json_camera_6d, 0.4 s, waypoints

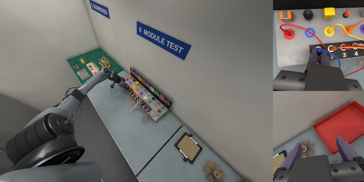R 501 512 347, 71 23 66, 27 78 -56, 94. L -105 -57 942, 46 34 82, 41 74 -53, 11. Base. Head 50 55. Camera 803, 0 -58 -82
{"right": {"position": [0.501, 0.512, 0.347], "rotation": [0.646, -0.577, -0.500, 0.268, 0.785, -0.559], "gripper": 0.094}, "left": {"position": [-0.105, -0.057, 0.942], "rotation": [0.788, -0.580, -0.205, 0.407, 0.742, -0.533], "gripper": 0.011}, "base": [0.000, 0.000, 0.000], "head": [0.881, 0.956]}

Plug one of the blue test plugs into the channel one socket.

{"right": {"position": [0.500, 0.512, 0.346], "rotation": [0.646, -0.577, -0.500, 0.268, 0.784, -0.559], "gripper": 0.094}, "left": {"position": [-0.110, -0.041, 0.956], "rotation": [0.802, -0.567, -0.191, 0.405, 0.749, -0.525], "gripper": 0.000}, "base": [0.000, 0.000, 0.000], "head": [0.880, 0.956]}
